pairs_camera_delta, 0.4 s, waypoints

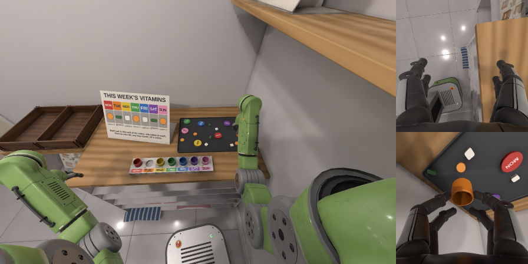R 263 -15 778, 19 39 90, -84 -41 36, 37, tips 18 -26 147, 18 27 147, -18 20 145, -18 -19 146. L -560 250 553, -28 60 75, 10 -75 65, 126, tips 18 74 147, 18 -74 147, -18 -74 147, -18 74 147. Base. Camera 695, 0 -65 -76

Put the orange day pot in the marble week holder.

R: position x=-101 y=+21 z=-17 rotation rx=-0.4 ry=-15.2 rz=-17.0 grip=-15 thumb thumb_x=+0 thumb_y=+5 thumb_z=-1 index index_x=+0 index_y=-7 index_z=-2 middle middle_x=+0 middle_y=-1 middle_z=+0 ring ring_x=+0 ring_y=+1 ring_z=+0 | L: position x=-1 y=+0 z=+1 rotation rx=+0.2 ry=+0.4 rz=+0.3 | base forward=+0 left=+0 turn_left=+0.0
